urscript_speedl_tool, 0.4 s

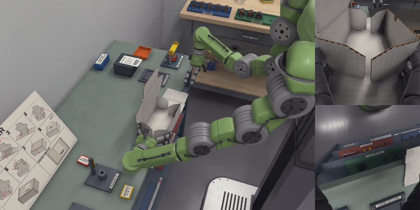R 237 1038 1265, -4 97 -23, -48 -22 -85, 126, tips 18 -101 127, 18 102 129, -18 102 129, -18 -102 129. L 11 1039 873, 36 29 89, 93 0 -38, 126, tips 18 76 145, 18 -77 145, -18 -76 145, -18 76 145. Base. Camera 1921, 2 70 71, 100 -2 0

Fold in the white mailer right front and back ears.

speedl(in_tool([-0.005, -0.038, 0.079, 0.11, -0.09, -0.30]), a=5) # right
rq_move(0) # right
set_thumb([0.000, 0.000, 0.000]) # right
set_index([0.000, 0.000, 0.000]) # right
set_middle([0.000, 0.000, 0.000]) # right
set_ring([0.000, 0.000, 0.000]) # right
speedl(in_tool([0.000, 0.000, 0.000, 0.00, 0.00, 0.00]), a=5) # left
rq_move(2) # left
set_thumb([0.000, 0.004, -0.001]) # left
set_index([0.000, -0.007, -0.002]) # left
set_middle([0.000, -0.006, -0.002]) # left
set_ring([0.000, 0.005, -0.002]) # left
set_base([0.000, 0.000, 0.000])
